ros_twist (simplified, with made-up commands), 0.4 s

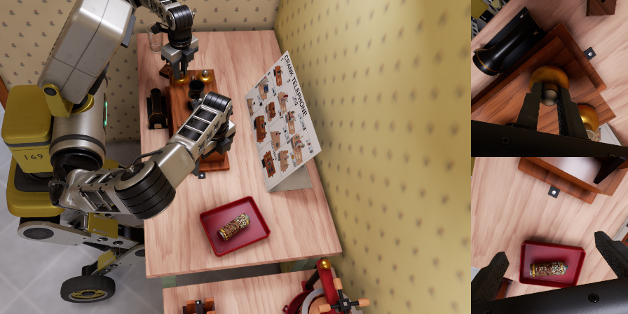R 379 -121 922, 0 0 -100, 79 61 0, 110. L 322 233 891, 0 0 -100, 78 63 0, 21. Base. Camera 260 -723 1844, 17 54 -83, 98 -15 10

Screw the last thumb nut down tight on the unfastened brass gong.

right_twist: {linear: {x: 0.000, y: 0.000, z: 0.000}, angular: {x: 0.00, y: 0.00, z: 0.00}}
right_gripper: {position: 0.110}
left_twist: {linear: {x: -0.001, y: 0.001, z: 0.000}, angular: {x: 0.00, y: -0.01, z: -0.14}}
left_gripper: {position: 0.035}
cmd_vel: {linear: {x: 0.000, y: 0.000}, angular: {z: 0.000}}
